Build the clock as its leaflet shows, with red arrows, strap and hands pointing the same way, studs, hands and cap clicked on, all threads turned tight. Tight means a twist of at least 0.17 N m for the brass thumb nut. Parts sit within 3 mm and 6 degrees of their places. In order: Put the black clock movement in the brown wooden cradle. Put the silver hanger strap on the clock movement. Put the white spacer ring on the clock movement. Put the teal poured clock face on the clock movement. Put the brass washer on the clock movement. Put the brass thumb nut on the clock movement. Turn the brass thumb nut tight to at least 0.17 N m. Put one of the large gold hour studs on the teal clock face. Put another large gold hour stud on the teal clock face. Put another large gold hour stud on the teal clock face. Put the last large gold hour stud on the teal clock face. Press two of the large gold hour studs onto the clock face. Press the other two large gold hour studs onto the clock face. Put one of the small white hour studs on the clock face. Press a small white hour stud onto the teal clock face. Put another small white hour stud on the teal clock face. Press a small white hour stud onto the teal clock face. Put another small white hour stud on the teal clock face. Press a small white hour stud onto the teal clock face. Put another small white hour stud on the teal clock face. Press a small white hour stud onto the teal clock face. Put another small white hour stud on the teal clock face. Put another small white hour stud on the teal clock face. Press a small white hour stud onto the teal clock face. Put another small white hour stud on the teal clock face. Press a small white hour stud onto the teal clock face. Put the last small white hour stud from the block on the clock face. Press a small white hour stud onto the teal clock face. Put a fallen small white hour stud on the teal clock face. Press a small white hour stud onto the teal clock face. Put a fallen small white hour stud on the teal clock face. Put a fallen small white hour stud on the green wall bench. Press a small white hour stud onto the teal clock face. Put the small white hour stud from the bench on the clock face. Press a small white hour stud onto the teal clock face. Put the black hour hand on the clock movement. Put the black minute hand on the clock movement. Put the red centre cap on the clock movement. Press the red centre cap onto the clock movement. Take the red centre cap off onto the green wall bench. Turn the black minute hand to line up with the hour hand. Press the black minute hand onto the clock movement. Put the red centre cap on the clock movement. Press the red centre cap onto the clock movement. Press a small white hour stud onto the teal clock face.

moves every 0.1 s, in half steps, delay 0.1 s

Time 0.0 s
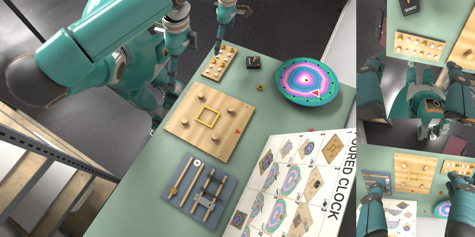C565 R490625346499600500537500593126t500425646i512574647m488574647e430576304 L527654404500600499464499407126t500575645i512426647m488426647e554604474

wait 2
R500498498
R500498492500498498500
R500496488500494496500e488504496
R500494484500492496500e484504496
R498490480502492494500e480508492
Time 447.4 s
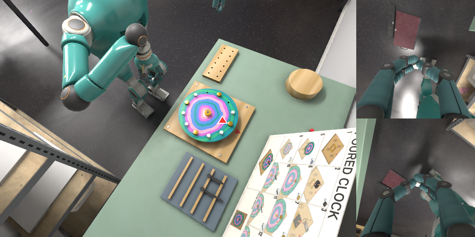C565 R455682380501600499400501499000t500493645i512505645m488514647e396652341 L529678474501600499450500413000t500510645i512496645m488489647e507607545

R500458500e496460504 L500458500e492454496
R500460500e496462504 L500460500e494454494
R500460500e496460504 L500458500e492452494
R500458500e496458506 L500458500e492450494
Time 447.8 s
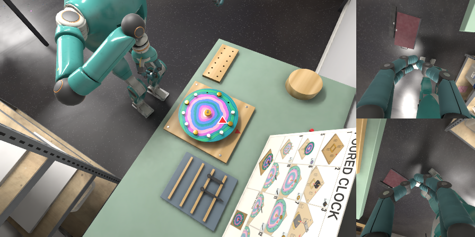C565 R455673379501600499400501499000t500493645i512505645m488514647e396643342 L529669474501600499450499413000t500510645i512496645m488489647e506597544

R500462500t500504499m500491497e494458506 L500462502e492450492
R500466500e492460506 L500466500e492448492
R500474500e492466506 L500474500e494454490
R500480500502500500500e496476504 L500480500500500502500e496466492
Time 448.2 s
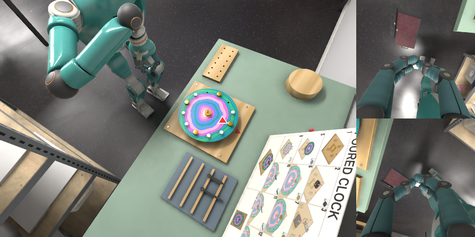C565 R455665379501600499400501499000t500492646i512505645m488514647e395634343 L529661474501600499450499413000t500510645i512496645m488489647e504586543

R500490500e498488502 L500490500e498482494
Le500494496
R500498500500500500500
R500498500
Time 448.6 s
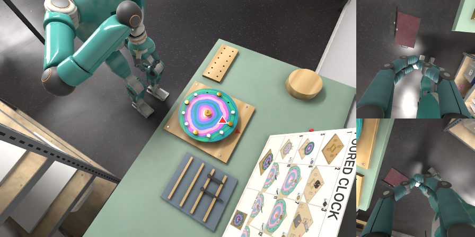C565 R455663379501600500400501499000t500492646i512504645m488514647e394631344 L529659474500600499450499413000t500510645i512496645m488489647e503581542

hold
Rt500506498i500498500
hold
B504499499
B514498496
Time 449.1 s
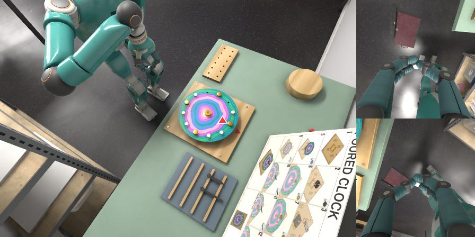C565 R455663379501600500400501499000t500492646i512504645m488514647e394631344 L529659474500600499450499413000t500510645i512496645m488489647e503581542

L502500498502500500500 B526496493
B537493491
B546491488
B554490486
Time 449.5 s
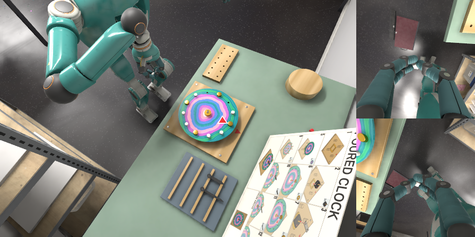C565 R461663369501600499400501502000t500492646i512503645m488514647e398631337 L537659462500600500448500414000t500510645i512496645m488489647e511581532

B559489484
B563488484
B564488483
B565488483
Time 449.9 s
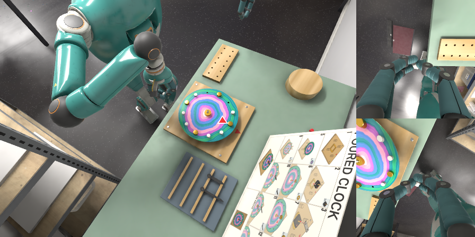C565 R472663345501600500400501506000t500492646i512503645m488514647e407631317 L553659435500600500444500417000t500510645i512496645m488489647e529581507

B562489484
B557489485
B549491487
B541492489
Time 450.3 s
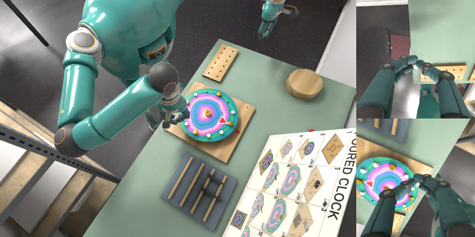C565 R483663321501600500401501511000t500492646i512503645m488514647e416631295 L568659406500600500440500420000t500510645i512496645m488489647e547581479

B532494492
B521496494
B509499497
hold
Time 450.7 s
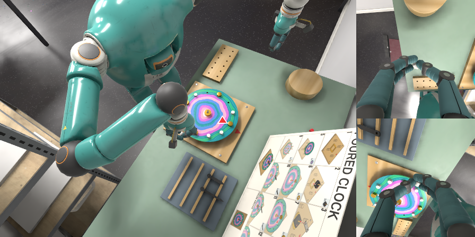C565 R487664309501600500401501513000t500492646i512503645m488514647e421631283 L574660392499600500439500421000t500510645i512496645m488489647e557581464

hold
hold
hold
hold
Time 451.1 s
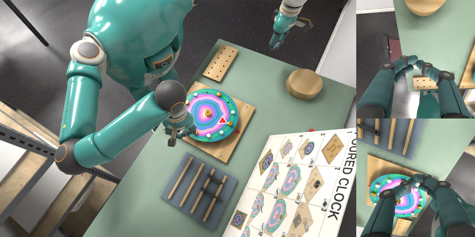C565 R487663310501600499401501513000t500492646i512503645m488514647e421631283 L573659393500600500439500421000t500510645i512496645m488489647e557581464

hold
hold
R518500520500504500500e518484502
R541500541500510500500t500507496m500493497e540462505
